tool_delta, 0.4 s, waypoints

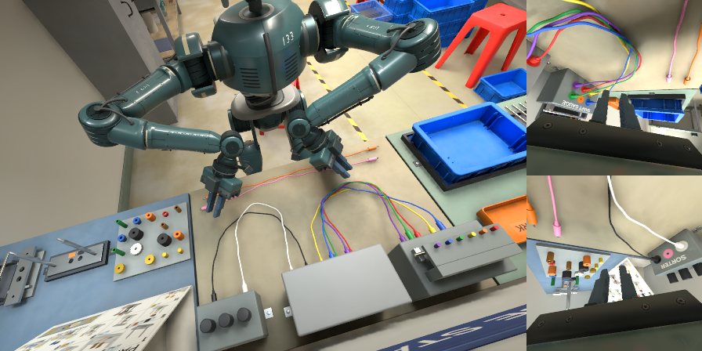R -232 611 302, -41 73 -55, 80 0 -60, 19. L 163 609 404, 64 72 -29, 40 1 92, 19. Base. Camera 1538, -12 82 55, 99 14 0

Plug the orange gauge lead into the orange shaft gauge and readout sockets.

R550420493534500534500 L492643550465499464500 B500500500
